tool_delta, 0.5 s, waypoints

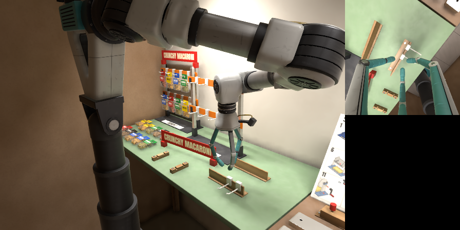R 170 468 797, 3 100 2, -80 3 -60, 34, tips 0 -32 200, 17 10 200, -17 10 200. Base. Camera 572, -2 32 95, 100 6 0

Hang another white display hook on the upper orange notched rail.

R505505562500500500499t500500500i500499500m500500500 B500500500
